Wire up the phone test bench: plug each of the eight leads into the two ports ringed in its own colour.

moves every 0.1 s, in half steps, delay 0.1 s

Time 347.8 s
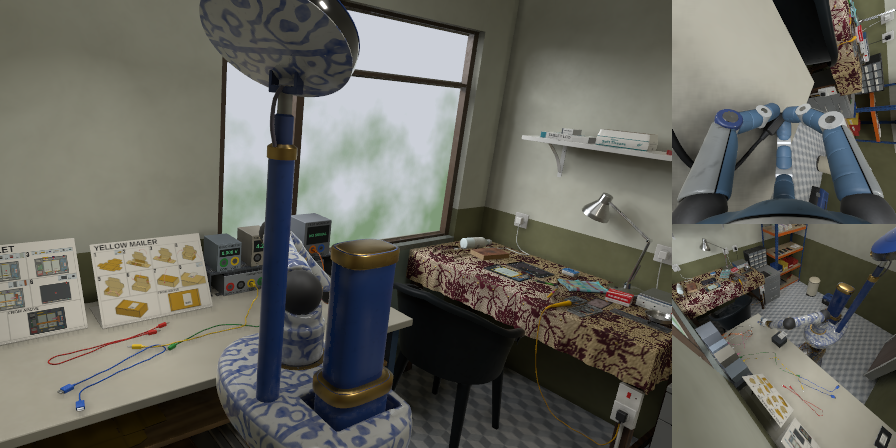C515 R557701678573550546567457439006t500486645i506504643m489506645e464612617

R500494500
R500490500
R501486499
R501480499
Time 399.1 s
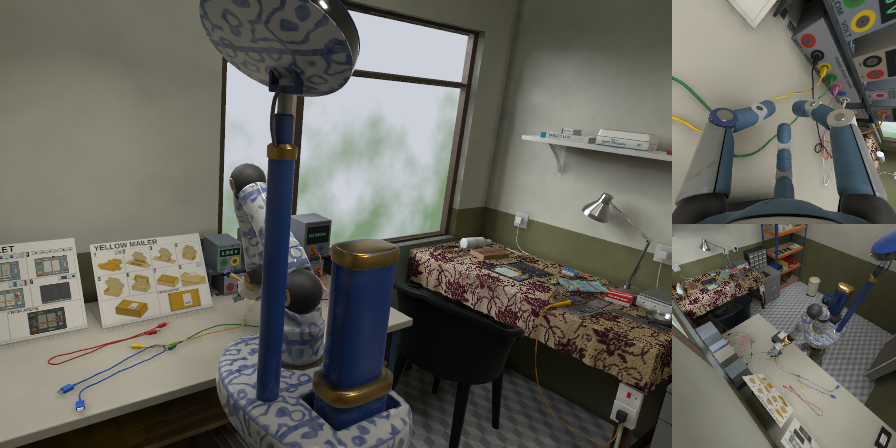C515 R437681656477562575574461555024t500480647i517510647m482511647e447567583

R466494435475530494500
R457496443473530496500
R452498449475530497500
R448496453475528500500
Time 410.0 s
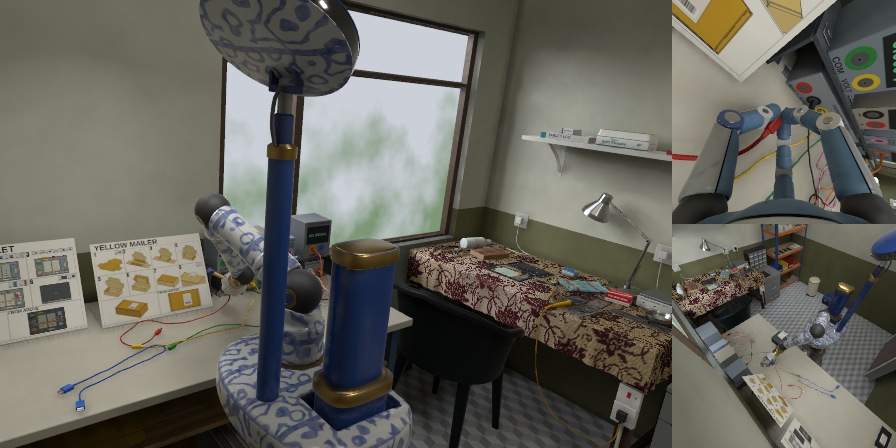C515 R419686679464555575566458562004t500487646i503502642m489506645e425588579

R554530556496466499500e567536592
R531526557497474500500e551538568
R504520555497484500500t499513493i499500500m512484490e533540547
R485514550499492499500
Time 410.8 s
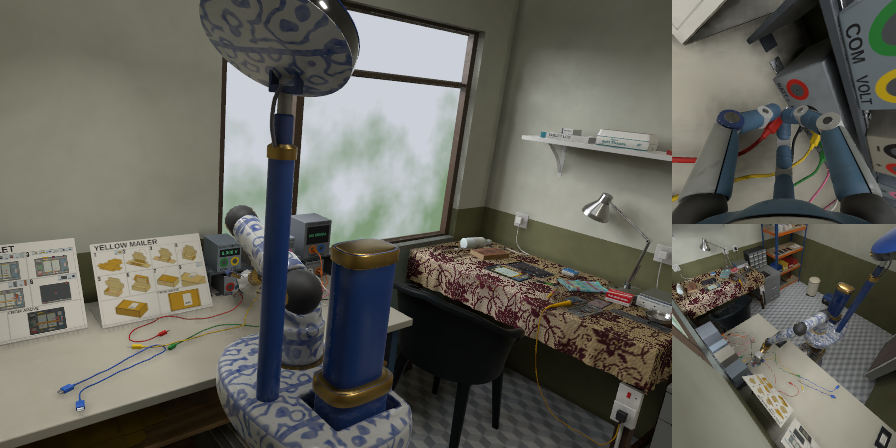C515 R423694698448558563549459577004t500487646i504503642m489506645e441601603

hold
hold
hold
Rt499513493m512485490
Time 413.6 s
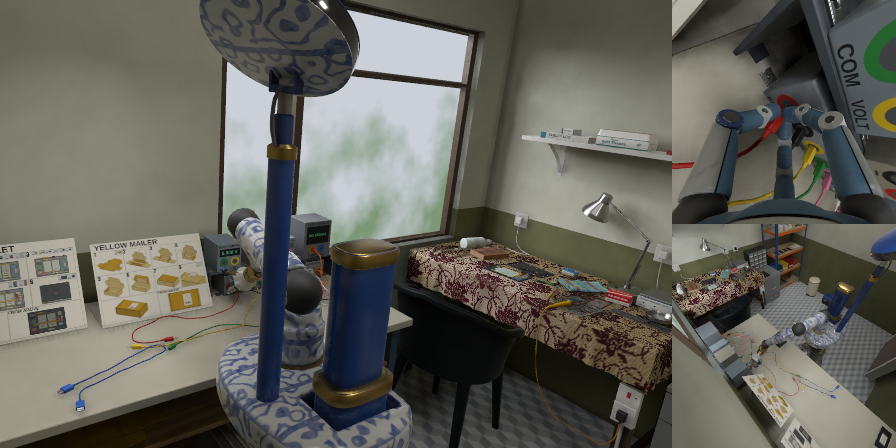C515 R417694704448559561547460579006t500487645i506503642m489507645e442603605

R494500508
R494500506e494510500
R494500506t500507497i499500500m506492496
R493500507t500508497i497499499m508491495
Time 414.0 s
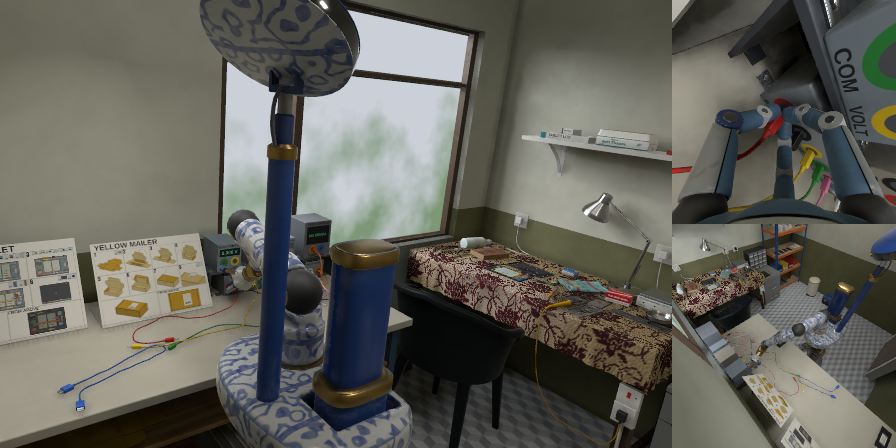C515 R416694705448560561547460579006t500487645i506503642m489507645e442605605

R494500508t499509496m509490494
Rt499511495i497499499m510489493
Rt499512494i497498498m512488492
R496500504t499514493i495498497m514487490
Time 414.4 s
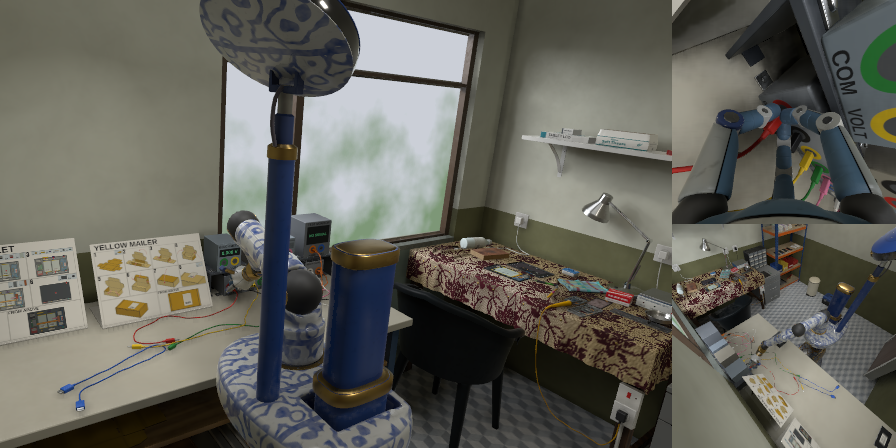C515 R416694706448559561547460579004t500486646i503501641m489506645e442605605

Rt499513493i496498497
Rt499514492
Rt499513493i497498498
hold
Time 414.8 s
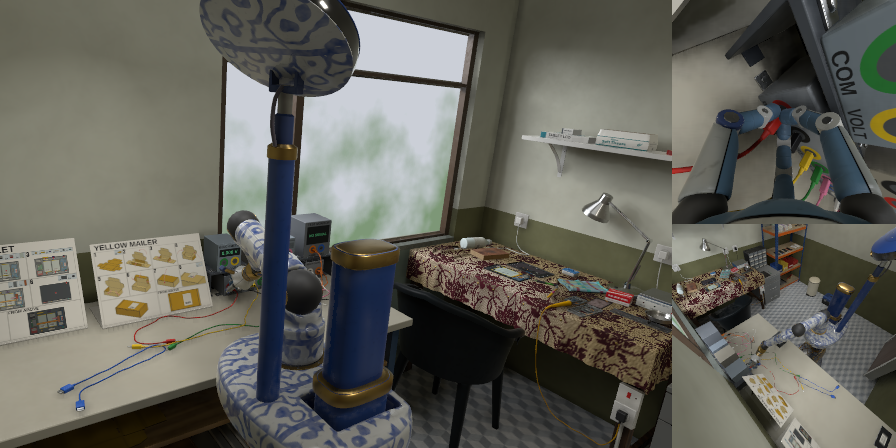C515 R416694706448559561547460579003t500487645i502501641m489506645e442605605

hold
R496502504
R496502504501500501500t499514492m514486489
R494502506503498503500t499515492m515486489
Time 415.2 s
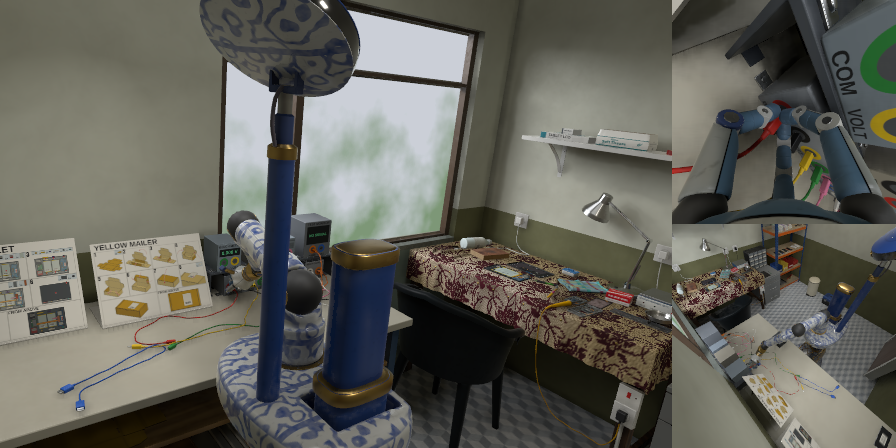C515 R416694706448559561547460579003t500487645i502501641m489506645e442605605

Rt499514493
Rt499514493
R494502506
Rt499514492
hold
Rt499514492
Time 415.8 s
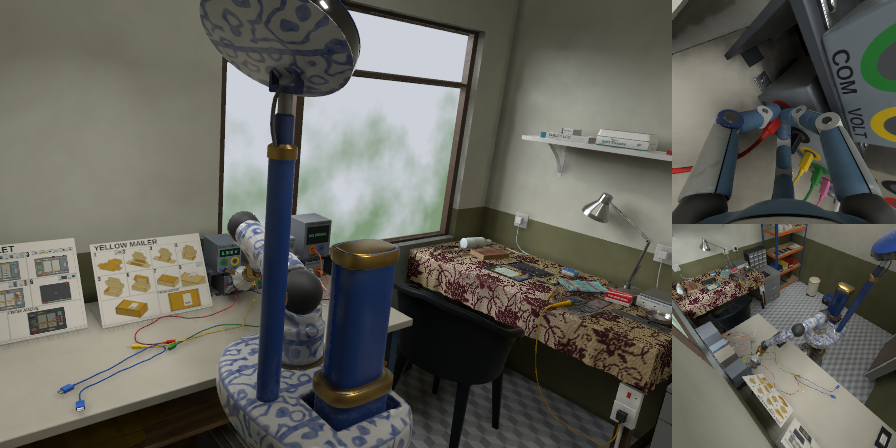C515 R416694706447558562547459578003t500487645i502501641m489506645e442606605

Rt499514493i498499499
R499502501t499514493
Rt499514493
R499500501t499515492m515485488
Rt499515492
R500500500t499515492
Rt499515492i498499499m514486489
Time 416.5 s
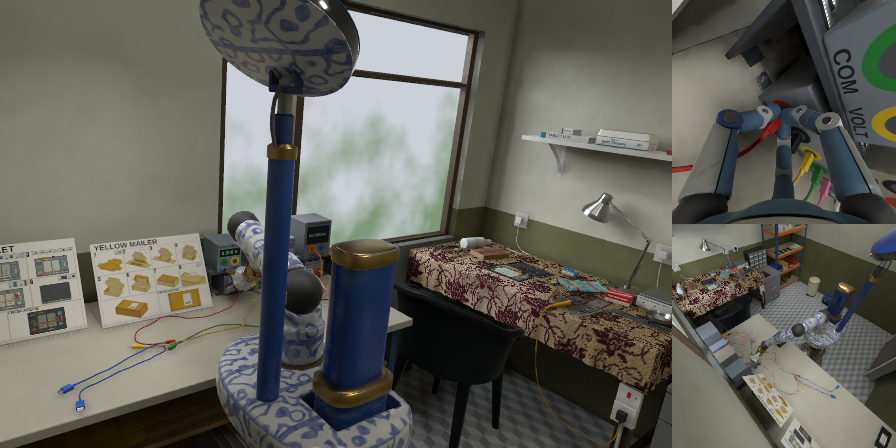C515 R416694706447558562547459579003t500487645i503501641m489506645e442606605

Rt499514492
Rt499514492m514485489
Rt499514492m515487489
Rt499507497i499499500m507493496
Rt500499500i501500500m499500500
R497500503i501501500m499500500
R496500504t500499500i502501500m499500500
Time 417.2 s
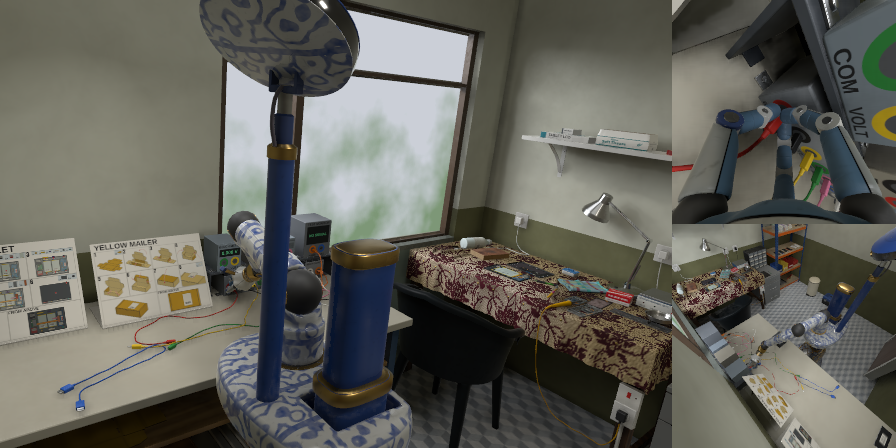C515 R416694706447558562547459579005t500486646i503502642m488507646e442606605

R496502504t500499500m499501500
R497502506i503502501
Rt500499499i504503501m499500499
R497502503500500500500i505504502m500500499
R513504482503500503500i506504503
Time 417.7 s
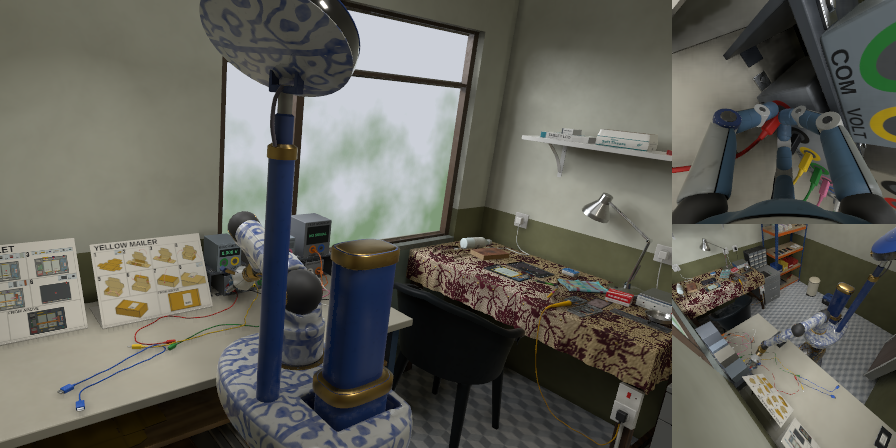C515 R416694706446557562547459578007t500484646i502500640m487508646e442606605

R538504450506502506500t500498501i511507506m497502502
R540502449510504507500t500502502i509506506m501499502
R517504477511504508500
R500508500511504508500t500504500i503502501m504498500e489520497
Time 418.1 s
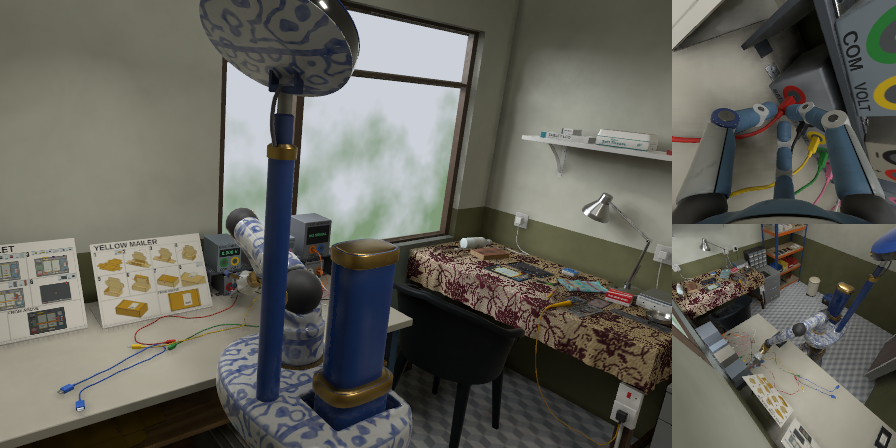C515 R421694699445552565550457576016t500483646i511506645m485509646e441603604

R500506503510504507500t500506500i501500500m505497500e489520497
R501504499507504507500t500502499i498498499m502499499
Rt500507496i489494495m509495495
R500502500t500513493i481489490m516491490
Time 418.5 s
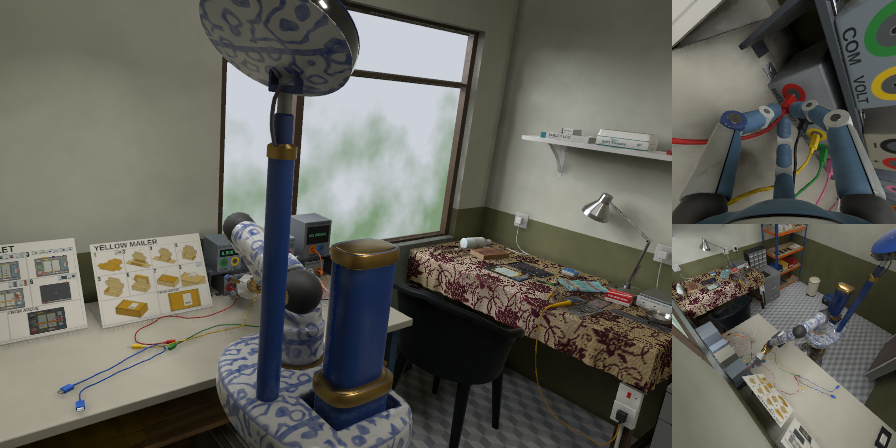C515 R421695699444544570554455571010t500488647i514508646m490506647e439607604

Rt500515492i480489488m518489488
R499500501t500509496i489494494m511493493
R497498503t500504498i495497497m505496497
R496498504t500503499i496498498m504498498
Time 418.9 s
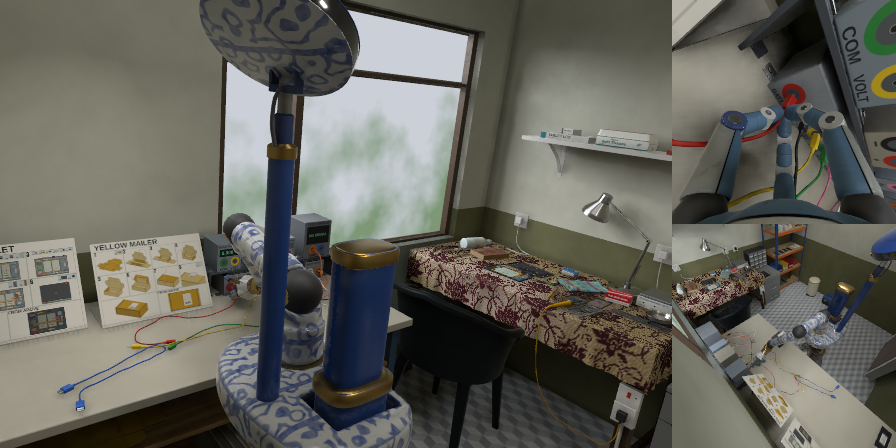C515 R421695699444544571555455571002t500490645i508505645m492505645e439607604

R493498507
R492498511t500505498i495497498m506497497
R489498514t500506497i494497497m507496496
R486498514i493496496m508495495
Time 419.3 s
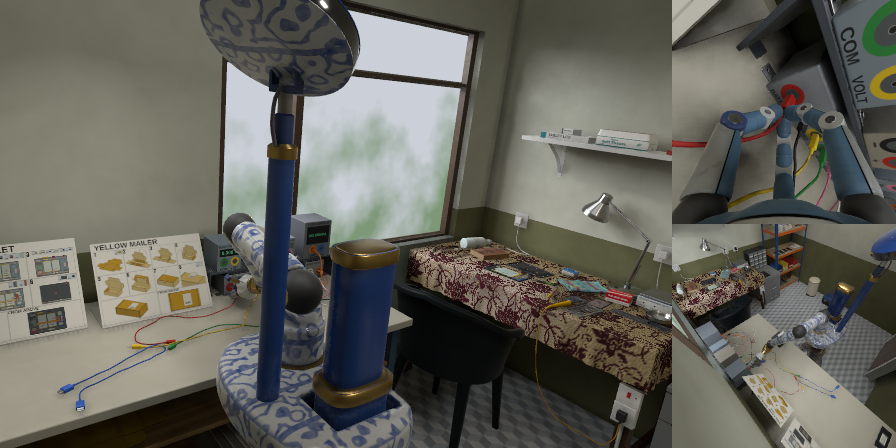C515 R421695700445544571555455571003t500490646i507504644m491505645e439607604

R484500516t500508496i493496496m510495495
R487502516t500509496i494496497m511494494
R489500514t500505498i499500500m506498497
R486500514
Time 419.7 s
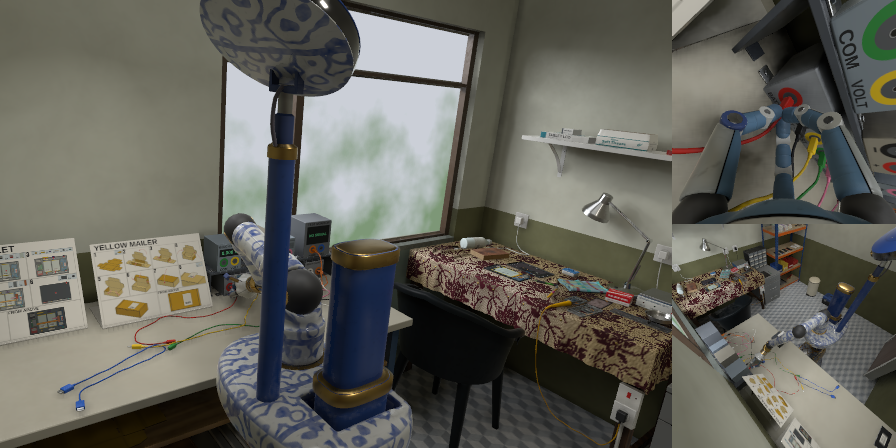C515 R420695701445544571555455571002t500489646i505503643m491504645e440607604

R486500514
R489500514
hold
hold
R490500510t500504498i500499500m506498498
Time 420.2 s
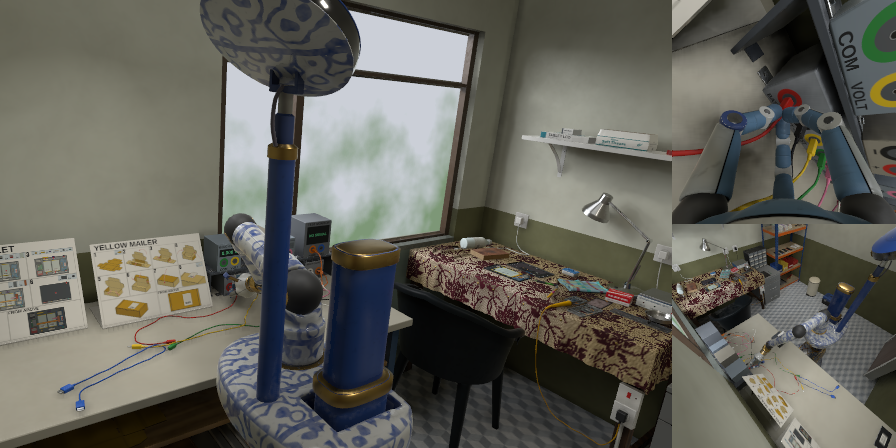C515 R419695702445545570555456571003t500489646i505503643m490504645e440607604

R494500506t500500499i504502501m502501499
R497500503t500493500i510506503m495505501
R500500500t500489501i514508503m490507501
R507496490t500488502m490506502
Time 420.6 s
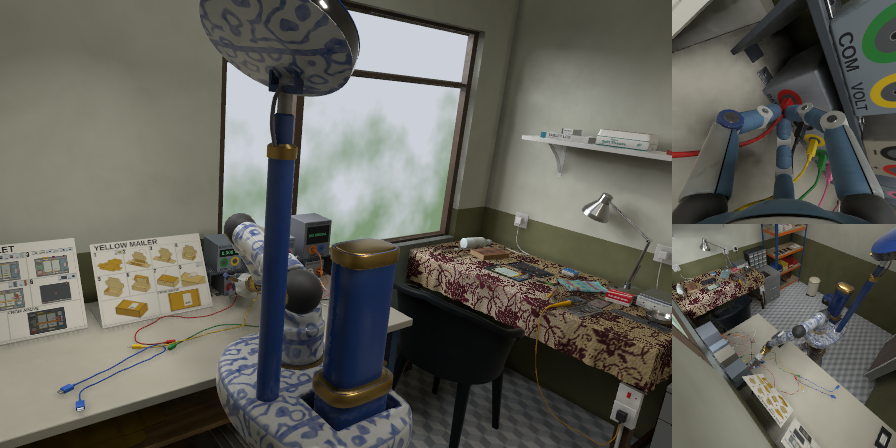C515 R419695702445544571555455571011t500485645i511506645m488507645e440607604

R514488480t500493501
R517484477t500498500e493484490
R518480473
R518472456499496499500
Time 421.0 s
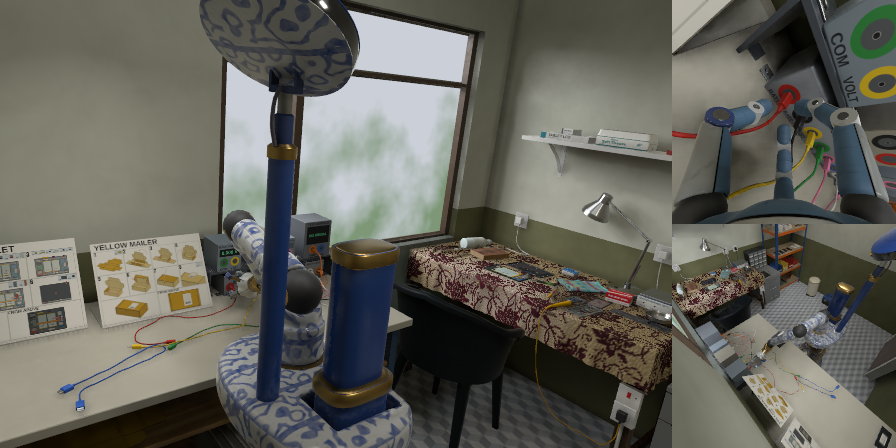C515 R422693699444544571555455571030t500476647i519511646m480511647e439605603

R515466439496490496500t500499500i502501500m498501500
R494470426493482493500
R473476419490474490500e490450467
R459480417489468489500t500499500e487456465
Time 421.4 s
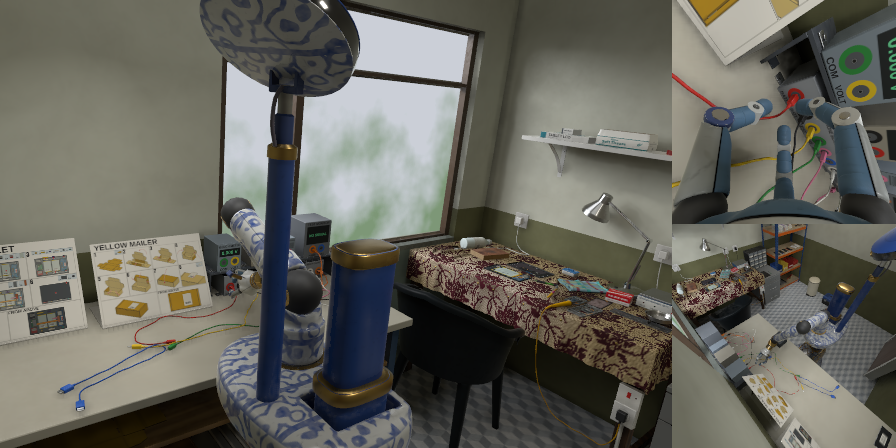C515 R423686684440548564546456577033t500476647i521512646m479512647e439594598

R453484417487466487500e490458465
R453486417487466487500e491458463
R453484417489468486500e491460460
R452484415491468486500e490462456
